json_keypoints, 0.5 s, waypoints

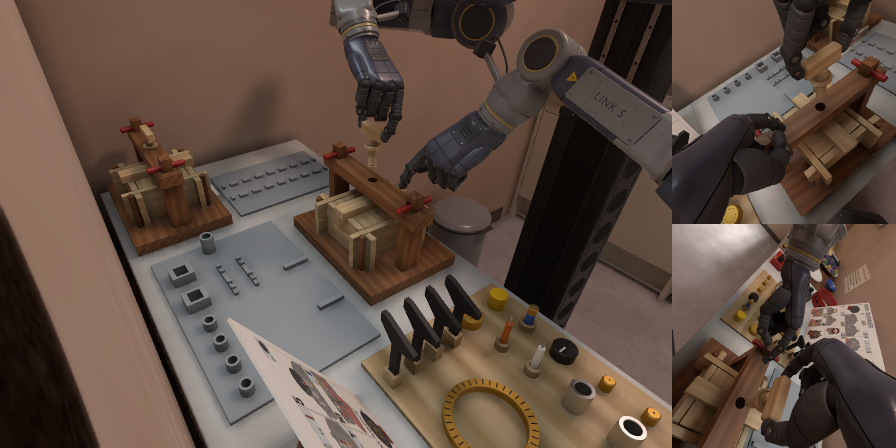R 396 -131 258, 14 0 -99, 2 100 0, 34, tips 16 13 124, 16 78 125, 7 45 63, -10 43 56, -22 41 51. L 333 -23 191, -24 -29 -93, -96 24 17, 0, tips 32 -78 95, 29 -110 121, 5 -40 64, -10 -37 59, -22 -38 55. Base. Camera 808 403 549, -43 -68 -59, -85 53 0
{"right": {"points": [378.6, -130.9, 377.2, 395.4, -158.2, 258.4, 396.5, -104.4, 258.4], "thumb": [15.6, 12.7, 124.3], "index": [15.6, 77.7, 125.3], "middle": [6.6, 45.2, 62.7], "ring": [-10.0, 43.0, 55.9], "little": [-21.6, 41.3, 50.9]}, "left": {"points": [361.5, 11.6, 302.2, 323.4, -20.7, 192.6, 342.5, -25.4, 189.2], "thumb": [32.4, -78.3, 94.7], "index": [28.9, -109.8, 121.0], "middle": [5.2, -40.2, 63.7], "ring": [-9.5, -37.4, 58.6], "little": [-21.8, -37.8, 54.7]}, "base": [0.0, 0.0, 0.000]}

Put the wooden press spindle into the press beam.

{"right": {"points": [375.6, -131.6, 378.2, 394.1, -149.2, 259.3, 393.8, -110.2, 259.9], "thumb": [17.1, 34.4, 120.5], "index": [17.5, 56.7, 121.3], "middle": [6.6, 45.2, 62.6], "ring": [-10.2, 43.2, 55.7], "little": [-21.3, 41.3, 50.9]}, "left": {"points": [361.5, 11.5, 302.3, 323.4, -20.8, 192.7, 342.5, -25.5, 189.3], "thumb": [33.1, -77.9, 94.5], "index": [28.6, -109.8, 120.8], "middle": [5.2, -40.2, 63.4], "ring": [-9.5, -37.5, 58.4], "little": [-21.6, -37.8, 54.7]}, "base": [0.1, 0.1, 0.000]}
